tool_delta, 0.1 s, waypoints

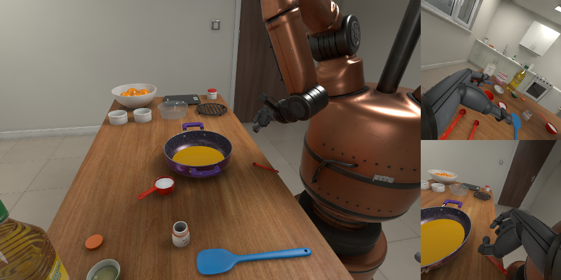R 143 317 655, -55 81 20, 21 -10 97, 13, tips 14 21 90, 15 56 90, 5 37 61, -8 34 55. L 270 291 152, -79 18 59, 60 0 80, 81, tips 13 10 103, 18 -89 104, 3 -89 105, -11 -90 102. Camera 501, 1 49 87, 100 -2 0

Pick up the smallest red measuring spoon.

R409510528495479513502t500499500i499504501m500500499r500500500 L500500500
